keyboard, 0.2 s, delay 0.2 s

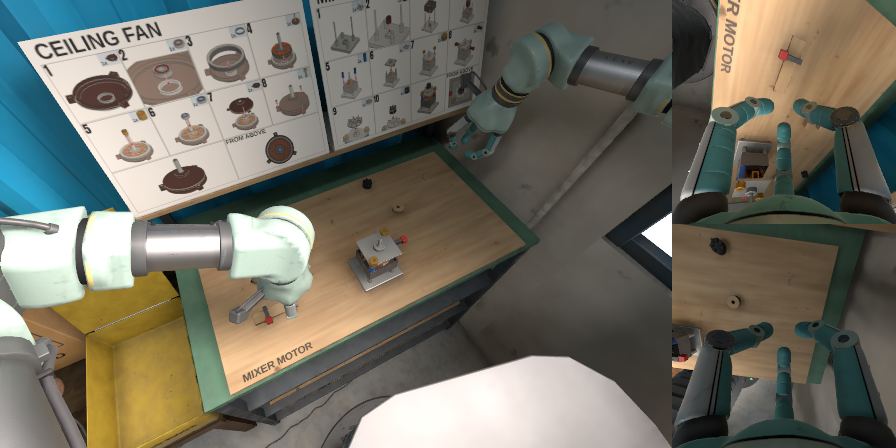R 297 485 568, -17 97 19, 99 15 7, 30, tips 0 -23 146, 20 11 147, -19 11 147. L -102 556 235, -12 98 15, -97 -15 19, 27, tips 0 21 147, 19 -11 147, -19 -11 147. Base. Camera 683, -1 82 58, 100 1 0

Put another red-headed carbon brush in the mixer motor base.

L> a9 f21 s6 i2 q2 l1 x1
